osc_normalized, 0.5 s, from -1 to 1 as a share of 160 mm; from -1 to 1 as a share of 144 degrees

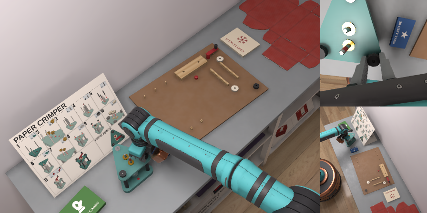R 521 281 137, 0 0 -100, 69 -72 0, 25. Camera -152 376 1403, 55 -14 -82, -34 -94 -7

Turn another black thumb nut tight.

[-0.001, 0.004, -0.001, 0.000, 0.000, 0.201, 0.28]
